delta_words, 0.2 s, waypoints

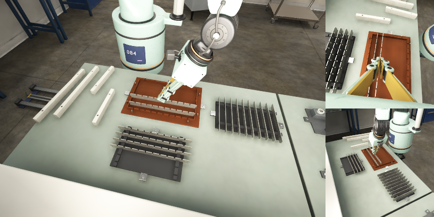R 15 514 456, -41 91 9, 21 0 98, 1. Camera 581, 2 79 61, 100 -3 0

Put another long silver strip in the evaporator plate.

R right 1 down 3 near 1 tipaway 0 close 1
